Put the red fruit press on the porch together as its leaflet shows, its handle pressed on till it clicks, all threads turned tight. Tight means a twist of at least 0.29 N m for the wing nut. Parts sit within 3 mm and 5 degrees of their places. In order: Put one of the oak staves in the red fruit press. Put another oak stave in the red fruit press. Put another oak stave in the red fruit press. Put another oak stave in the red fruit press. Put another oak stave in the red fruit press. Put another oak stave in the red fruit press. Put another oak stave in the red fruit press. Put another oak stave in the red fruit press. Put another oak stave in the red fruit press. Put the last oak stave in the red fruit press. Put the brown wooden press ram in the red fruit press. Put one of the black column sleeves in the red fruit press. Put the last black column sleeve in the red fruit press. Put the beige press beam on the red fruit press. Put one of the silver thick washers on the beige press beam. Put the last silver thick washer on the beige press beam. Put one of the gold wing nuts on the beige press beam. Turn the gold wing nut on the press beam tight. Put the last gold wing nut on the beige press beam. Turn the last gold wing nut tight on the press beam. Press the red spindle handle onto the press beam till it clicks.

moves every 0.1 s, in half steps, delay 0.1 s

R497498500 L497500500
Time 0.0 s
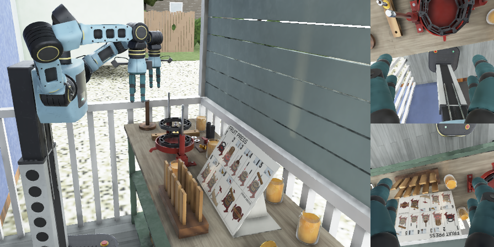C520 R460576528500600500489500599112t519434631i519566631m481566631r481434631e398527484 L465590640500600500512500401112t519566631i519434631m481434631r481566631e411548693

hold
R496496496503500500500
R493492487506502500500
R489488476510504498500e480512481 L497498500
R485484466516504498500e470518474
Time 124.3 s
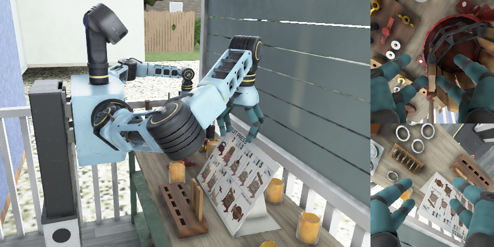C520 R540580446500600500416500554057t519463631i519537632m481536631r481464631e498558391 L507633645501600500441500419065t519541631i519460631m481484630r481516630e434570621

L499494499t500495500i500504500
L499472499i500504500m500491500r500509500
L497444497
L498408490500504500500
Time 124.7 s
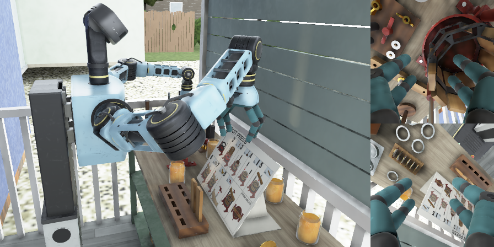C520 R540580446500600500416500554057t519463631i519537632m481536631r481464631e498558391 L507631645501600500441500419058t519537631i519462631m481465631r481535631e433569621

L499380475500506500500e501460493
L501370446499510501500
L502376414500512503500
L504404382500514503500
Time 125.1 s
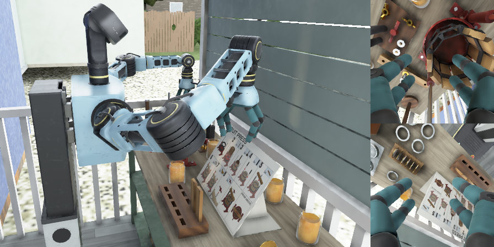C520 R540580446500600500416500554057t519463631i519537632m481536631r481464631e498558391 L507611639501600500438501422057t519536631i519463631m481464631r481536631e432562620

L505434358500516503500
L506468346499516501500
L504492339499518501500e517480491
L505512337497520500500
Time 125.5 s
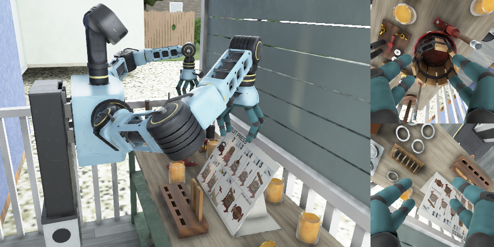C520 R540580446500600500416500554057t519463631i519537632m481536631r481464631e498558391 L508600619500600501432501427057t519536631i519463631m481464631r481536631e433560619

L505524337497520500500
L504532339497520500500
L504538339497520500500e560486474
L504540339497520500500e568482466
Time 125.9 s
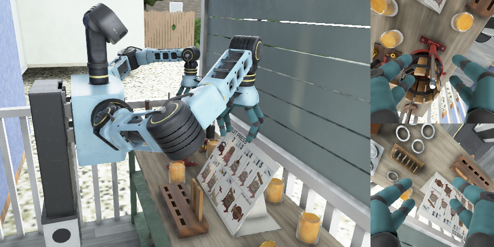C520 R540580446500600500416500554057t519463631i519537632m481536631r481464631e498558391 L510604587500600501423501436057t519536631i519463631m481464631r481536631e441556616

L504540339497522500500e577482457
L503540340497522500500e585488448
L503540340497522500500e589490438
L504540341497520500500e591494427
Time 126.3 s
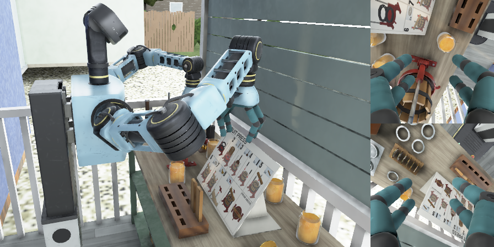C520 R540580446500600500416500554057t519463631i519537632m481536631r481464631e498558391 L512610563500600501416501445057t519536631i519463631m481464631r481536631e451554610

L505540340497520500500e592498414
L504540339497518500500e591504404
L504540339496518499500e585510396
L503540340496516499500e577514386
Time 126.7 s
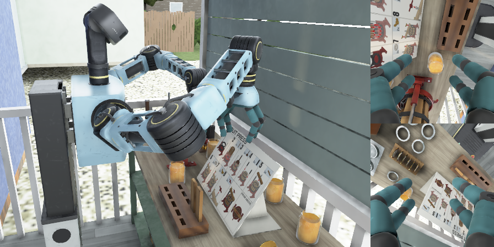C520 R540580445500600500416500554057t519463631i519537632m481536631r481464631e498558391 L513617536500600502410500456057t519536631i519463631m481464631r481536631e468552596

L503540343496516499500
L501544347496514499500
L502548358497512497500
L500552392497510497500
